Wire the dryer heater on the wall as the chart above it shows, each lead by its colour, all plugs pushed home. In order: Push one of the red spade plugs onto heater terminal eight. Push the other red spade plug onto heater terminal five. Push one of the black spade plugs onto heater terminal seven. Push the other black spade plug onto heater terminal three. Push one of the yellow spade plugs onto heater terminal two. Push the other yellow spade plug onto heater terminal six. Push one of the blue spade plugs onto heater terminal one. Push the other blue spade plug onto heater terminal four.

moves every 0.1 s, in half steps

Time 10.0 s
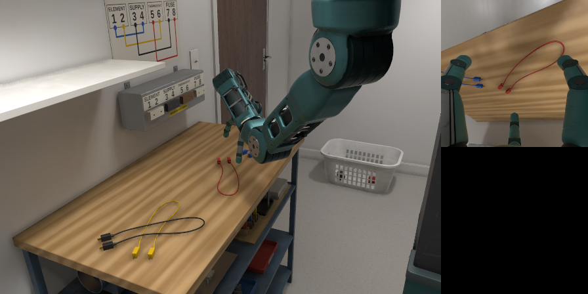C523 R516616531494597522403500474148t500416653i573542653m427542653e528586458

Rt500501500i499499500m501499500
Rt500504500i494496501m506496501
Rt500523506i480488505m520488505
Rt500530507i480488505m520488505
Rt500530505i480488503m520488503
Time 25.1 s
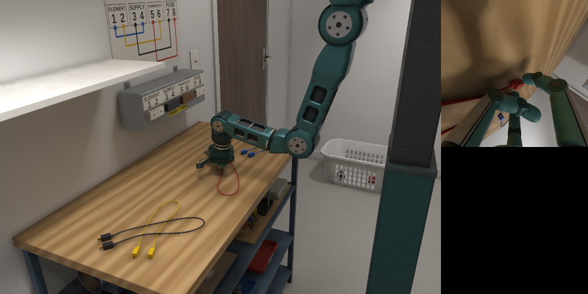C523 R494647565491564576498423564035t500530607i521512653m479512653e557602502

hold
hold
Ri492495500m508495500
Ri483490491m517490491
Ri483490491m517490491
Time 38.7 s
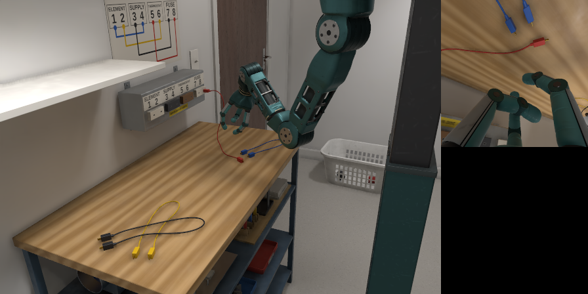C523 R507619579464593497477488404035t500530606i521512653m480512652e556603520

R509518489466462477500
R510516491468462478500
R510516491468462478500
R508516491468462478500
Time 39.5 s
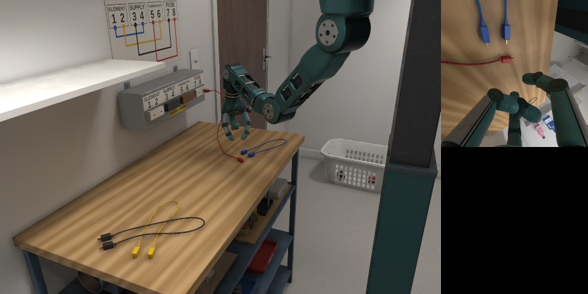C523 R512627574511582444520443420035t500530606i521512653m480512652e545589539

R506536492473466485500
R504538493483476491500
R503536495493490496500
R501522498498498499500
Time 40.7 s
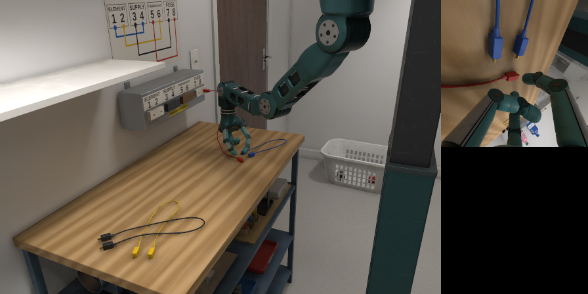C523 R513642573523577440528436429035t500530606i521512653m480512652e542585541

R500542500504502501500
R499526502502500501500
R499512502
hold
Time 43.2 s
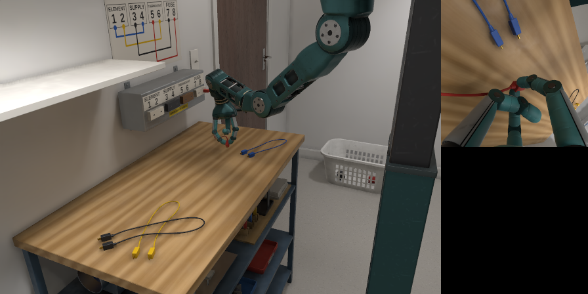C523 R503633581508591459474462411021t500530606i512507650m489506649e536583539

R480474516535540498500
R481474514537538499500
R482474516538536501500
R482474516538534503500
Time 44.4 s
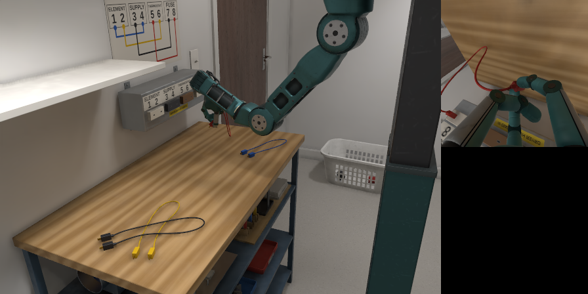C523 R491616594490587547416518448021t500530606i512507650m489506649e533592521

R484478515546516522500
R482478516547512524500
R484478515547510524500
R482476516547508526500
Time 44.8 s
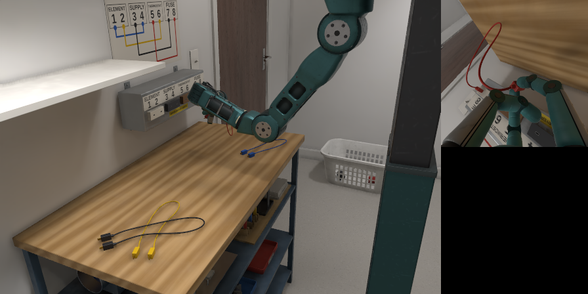C523 R486609599483560578408518466021t500530606i512507650m489506649e535595516

R482478516545506526500
R482478516544504529500
R482478516544500529500
R482476516545498531500
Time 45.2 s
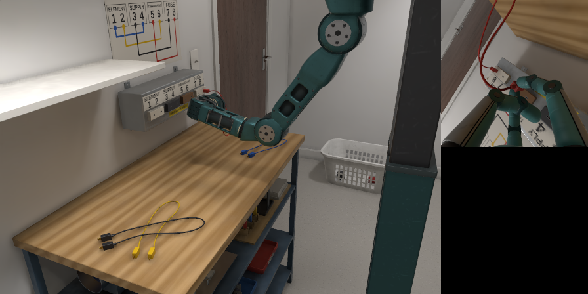C523 R482604603477526594404509474021t500530606i512507650m489506649e537597513

R477476515542496529500
R470480517532496522500
R466488519519496513500
R469494515508498506500
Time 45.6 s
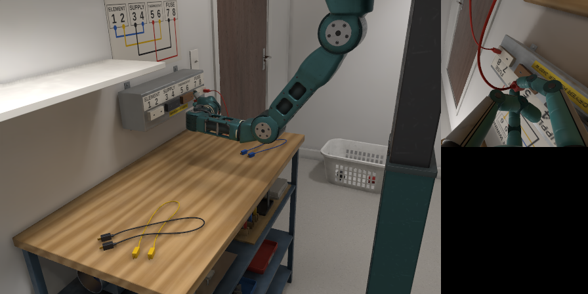C523 R476599607472499596404499472021t500530606i512507650m489506649e533594515

R478498511
hold
R498500501
hold
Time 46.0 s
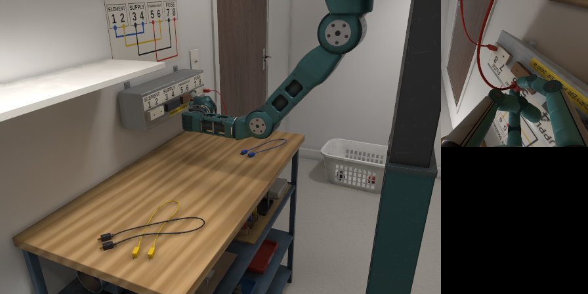C523 R473599608472498596404499472021t500530606i512507650m489506649e530592517

R500500500
hold
hold
R497500503498500499500
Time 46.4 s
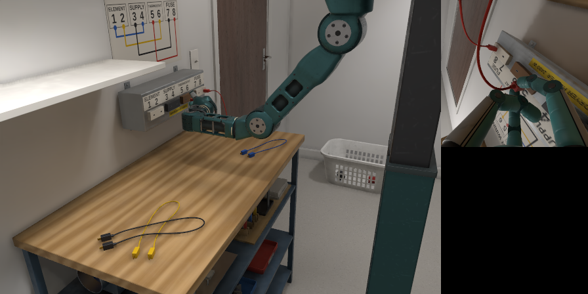C523 R473599608472498596404499472021t500530606i512507650m489506649e530592517

R493500504
R491500505499500498500
R489500505
R491498505
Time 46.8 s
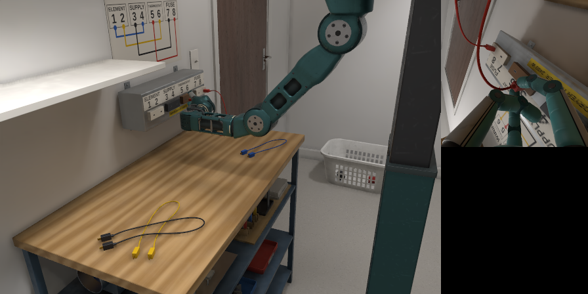C523 R471599609472499596404500472021t500530606i512507650m489506649e528590518

R492500502
R490500503
R489498505
R487500506
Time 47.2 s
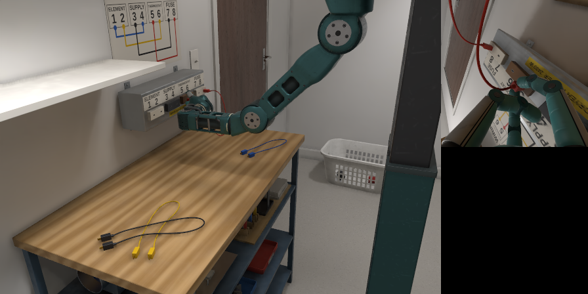C523 R469599610472499596404500472021t500530606i512507650m489506649e526588519

R487500506
hold
R491500505
hold
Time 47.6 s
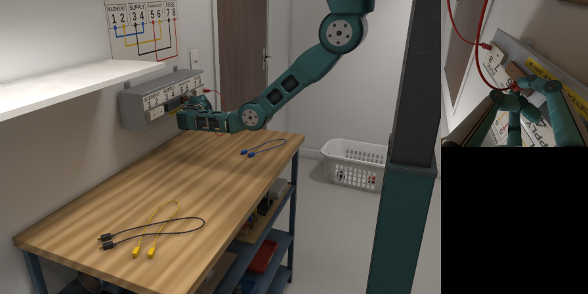C523 R469598610472499596404500472020t500530606i512507649m490506648e524586520

hold
hold
hold
R489500505499496498500
R486500508499494498500
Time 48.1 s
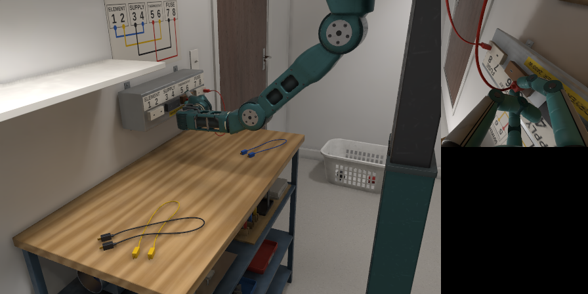C523 R468598610472500596404500472020t500530606i512507649m490506648e524586520

R482500510
R478500511
R476500511
R484500509500498500500t500499498
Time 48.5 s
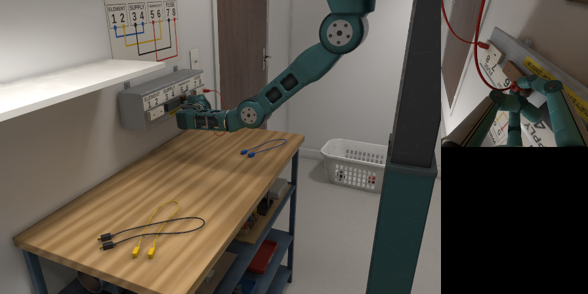C523 R467598611471500596404501471020t500530606i512507649m489506648e523585521

R494504502500500500500
R494502502500498500500
hold
Rt500500501
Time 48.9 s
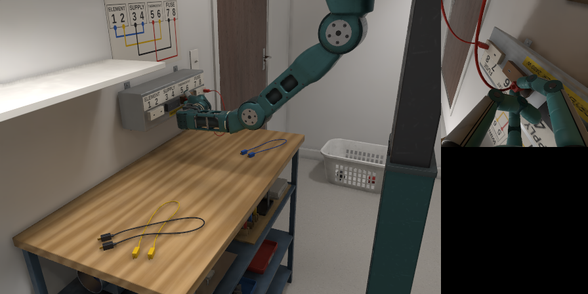C523 R467598611470500595405500470020t500529604i512507649m489506648e524586520

hold
hold
R494500502t500501501i497498496m502499497
Ri508505498m492505498
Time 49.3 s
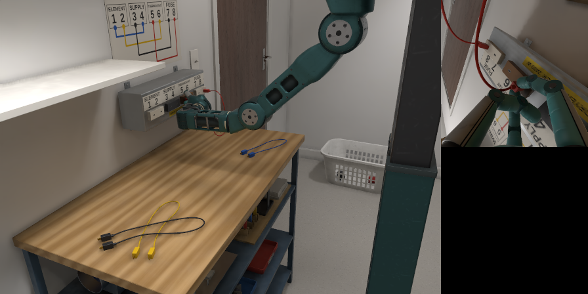C523 R467598611470500595405500470020t500529606i512507649m489506648e524586520

Rt500500499
Ri508505498m492505498
Ri509505502m491505502
Ri504502505m496502505
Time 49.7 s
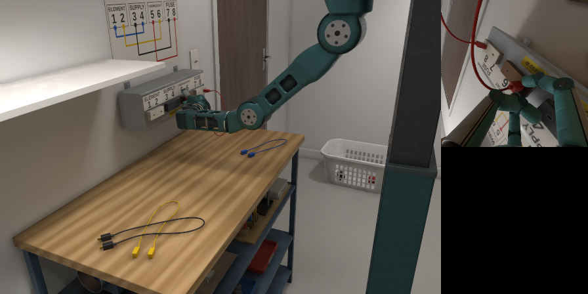C523 R466599611469500595405501469034t500529605i521512646m480512646e524586520

Ri498499503m501499503
Rt500500501i497498503m503498503
Ri498499502m502499502
Rt500500502m500500503
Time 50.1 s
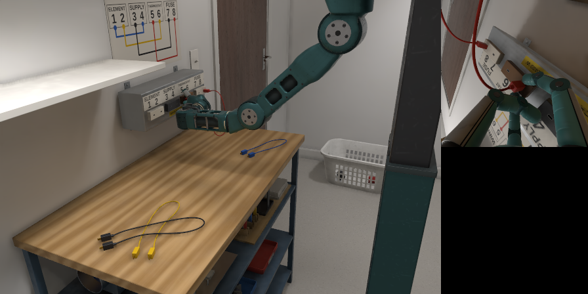C523 R466599611469500595405500469034t500529605i521512651m480512651e524586520

hold
Ri499500501
hold
R509500495
R519500486
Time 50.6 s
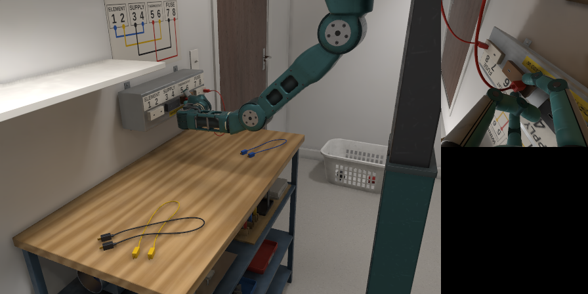C523 R467598611469500595405501469035t500529607i521512653m479512653e525587520

R528500467
R531500449
R527504438498498501500
R522510433494496502500
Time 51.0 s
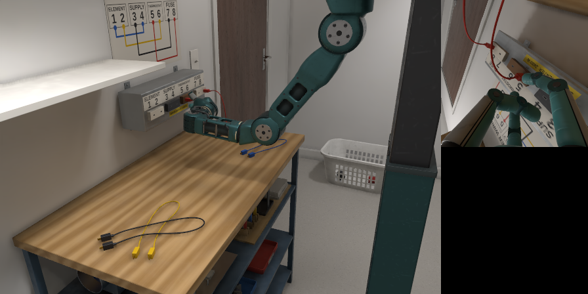C523 R473599601469501595405500469034t500529607i521512653m479512653e534595512

R510526420481490506500
R497540407469484507500
R482540399465482508500
R469536397464482506500
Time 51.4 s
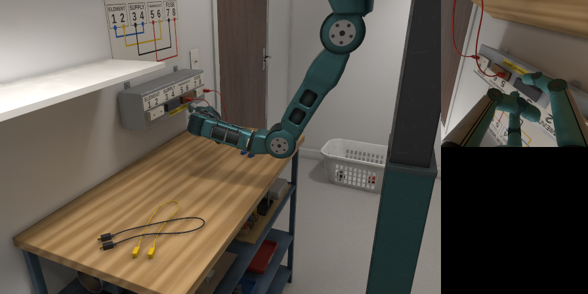C523 R472607579457520588410486459034t500529607i520512653m479512653e542602503

R459530397466482506500
R455528399468484503500
R456526401470484503500
R455522399470482503500
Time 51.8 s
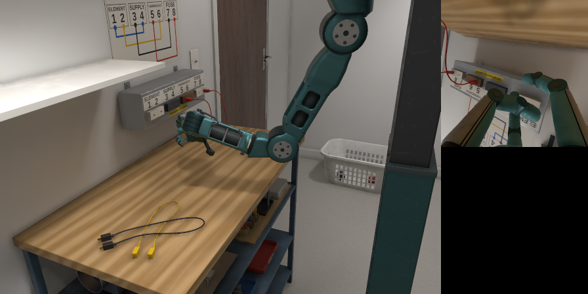C523 R463613559447536577415475454034t500529607i520512653m479512653e542603497

R455520399471482502500
R453520399471482500500
R453520399471482500500
R455518397471482500500
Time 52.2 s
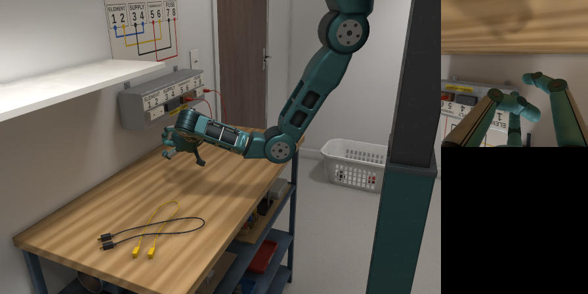C523 R451619533437552558423462449034t500529607i520512653m479512653e538601492

R456516396471482500500
R457516398470482498500
R459514397472482498500
R458514396472482498500
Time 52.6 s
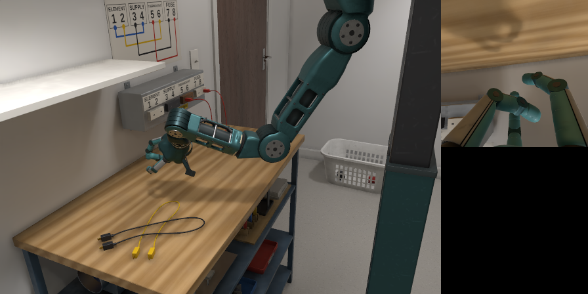C523 R442622510431562537429452449034t500529607i520512653m479512653e533598487

R460514395472482498500
R462514394470482498500
R464514394470480497500
R467512395470480497500
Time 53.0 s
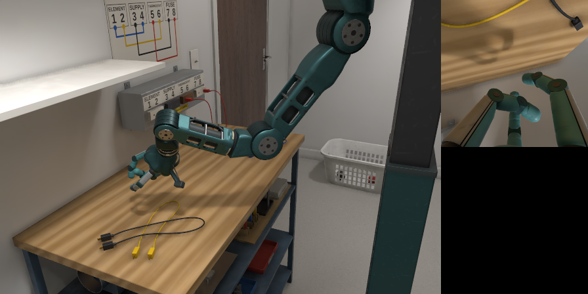C523 R435625489429568517434444451034t500529607i520512653m479512653e527593482

R468512393470478497500
R470512392470478497500
R472514392469478495500
R475516395467476493500
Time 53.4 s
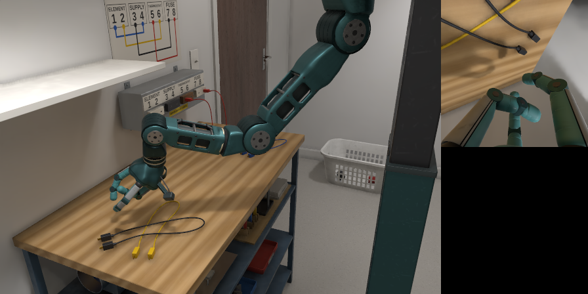C523 R427629462431572487440434455034t500529607i520512653m479512653e520587478

R483522401465474494500
R491526415467474493500
R500524444473480493500
R503518474482488497500
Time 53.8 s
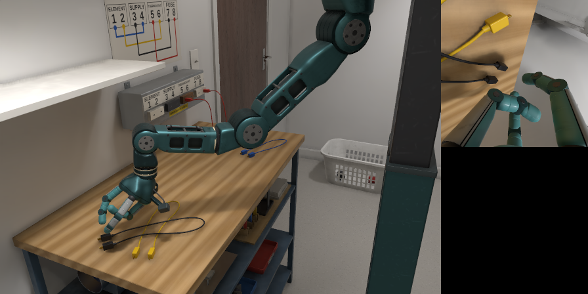C523 R426633446438569463443428460034t500529607i520512653m479512653e515582476

R504512493491494498500
hold
hold
hold
hold
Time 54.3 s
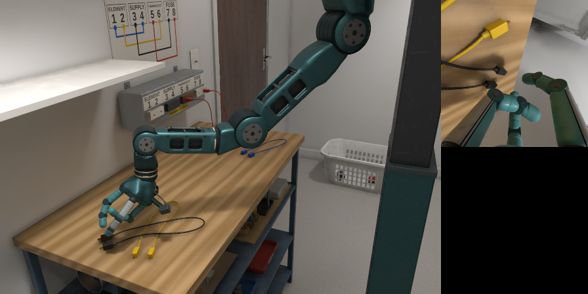C523 R426635444440568458444427462034t500529607i520512653m479512653e515582477

R503514503504512499500
R505530503506522500500
R504544501506526500500
R502550501506524500500
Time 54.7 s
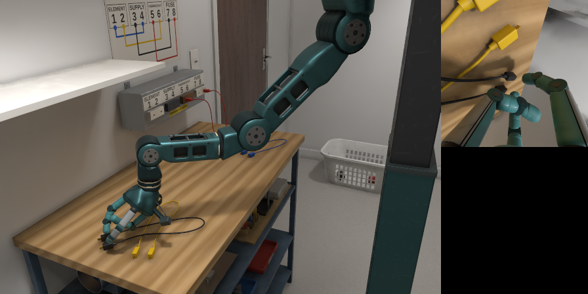C523 R427642445434570471438428468034t500529607i520512653m479512653e517583475

R502540501504516499500
R502526501
R501512502
hold
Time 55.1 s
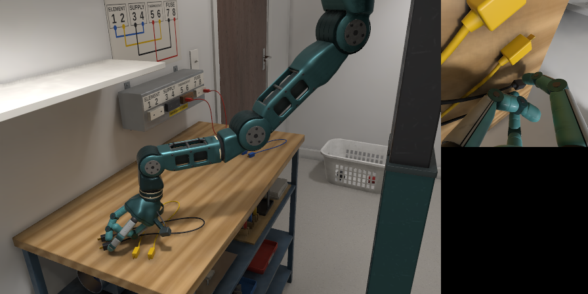C523 R427647446433570475436429470034t500529607i520512653m479512653e516582474

hold
hold
R498500499501498504500
R496502499502498506500
R496502499502498506500
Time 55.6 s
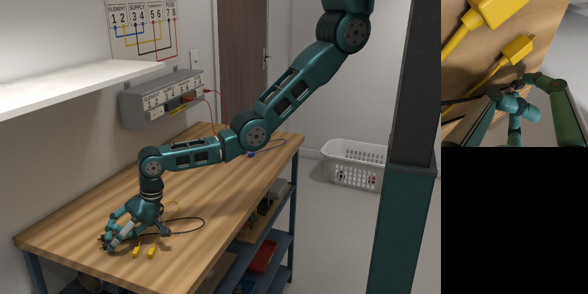C523 R426647445432569475438428469034t500529607i520512653m479512653e517583474

R496502499
hold
hold
hold
Ri489494499m511494499
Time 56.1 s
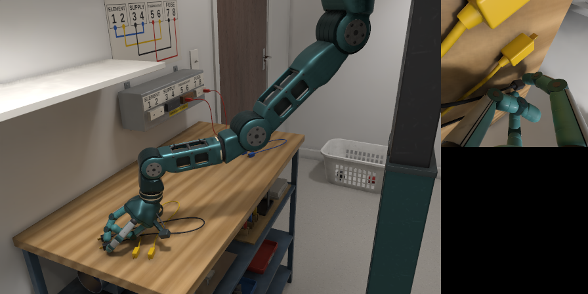C523 R426647445431568475439427468034t500529607i520512653m480512653e517583473

Ri483490491m517490491
Ri483490491m517490491
Ri483490489m517490489
Ri484490489m516491489
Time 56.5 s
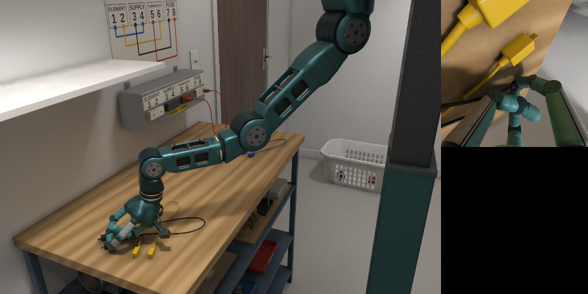C523 R426647445431568475439427468020t500529607i511507650m489507649e517583473

Rm516491489
hold
Rt500500498
Rt500500497
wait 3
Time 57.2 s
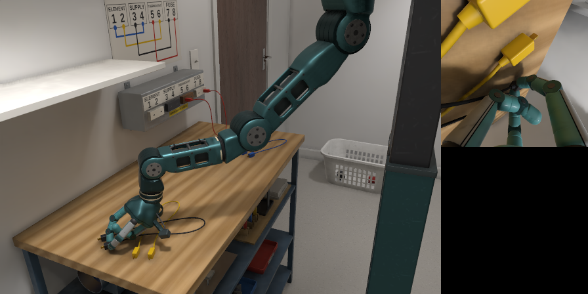C523 R426647445431568475439427468020t500529604i511507650m489506649e517583473

R500486500
R501472504
R513452521
R528436544502502501500
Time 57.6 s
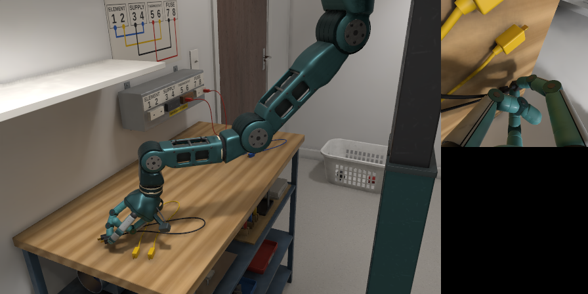C523 R427641447431568475439427468020t500529604i511507650m489506649e519585475

R543436567509508508500
R552446585516512512500
R557456594521516515500
R558460595523516514500
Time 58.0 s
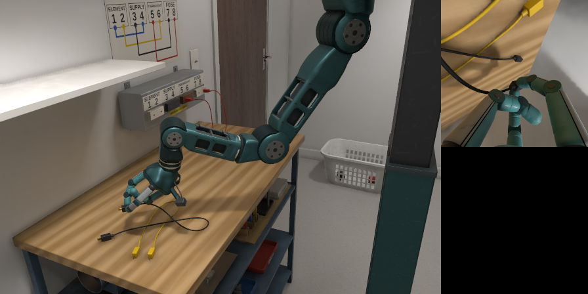C523 R437629464425565487442426466020t500529604i511507650m489506649e532597481

R558464595522516512500
R556466598522518512500
R557468600524518512500
R558470602526516509500
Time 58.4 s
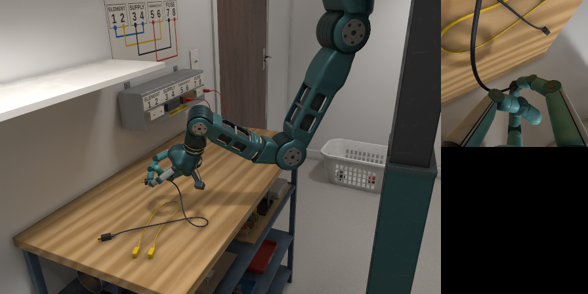C523 R450621486419558507444427460020t500529604i511507650m489506649e545604486

R556470602526516509500
R553470601526516509500
R553472601527518507500
R554472603526518505500
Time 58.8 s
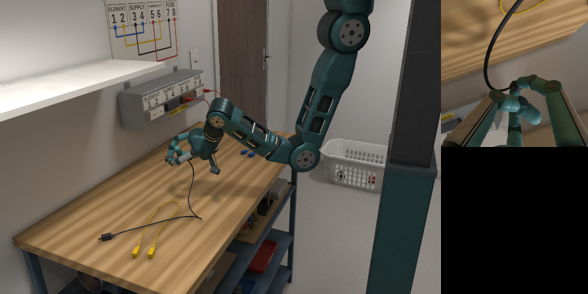C523 R462614508418551526443432453020t500529604i511507650m489506649e555607490

R554472603526516505500
R551474602526516505500
R549476602526518503500
R549476602527518500500
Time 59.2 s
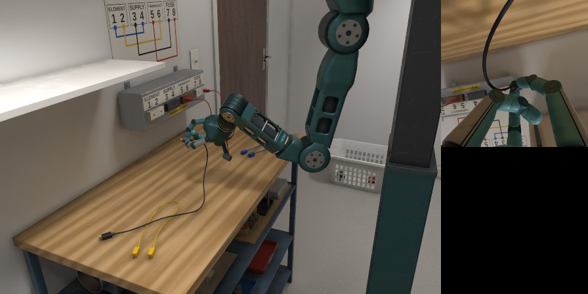C523 R473608531421542544439440448020t500529604i511507650m489506649e564609493

R550476604527518500500
R548476605527518500500
R546476605527518498500
R544476606528518496500
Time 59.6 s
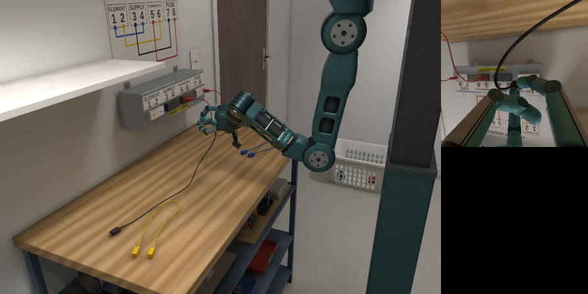C523 R483604551427533559433449445020t500529604i511507650m489506649e568610494

R543478608527518494500
R541480609527518494500
R537480610527518492500
R535480611527520492500
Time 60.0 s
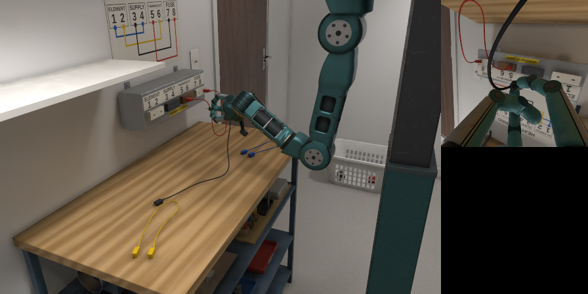C523 R493598578438522575423466446020t500529604i511507650m489506649e567609497

R531480612526520490500
R525482613528520488500
R520482615528520488500
R510484616525520486500
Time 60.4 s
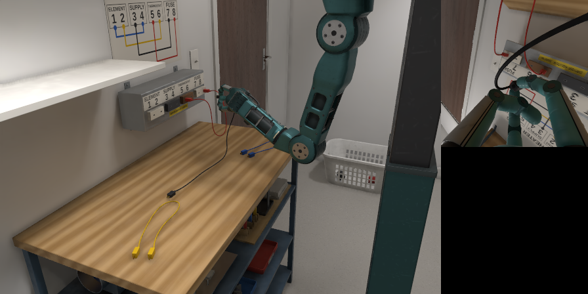C523 R500593603451510586414483453020t500529604i511507650m489506649e561608505

R493488617525522484500
R475494612523520485500
R453506587516512489500
R439520560
